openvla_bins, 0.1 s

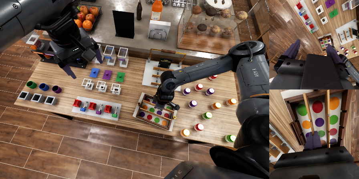R 153 107 801, -1 40 91, -37 85 -38, 4. L -170 -81 431, 0 40 91, 80 -55 24, 94. Base. Camera 1605, 0 -40 -91

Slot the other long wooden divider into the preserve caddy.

128 129 130 128 128 128 1 128 128 128 128 128 128 255 128 128 128
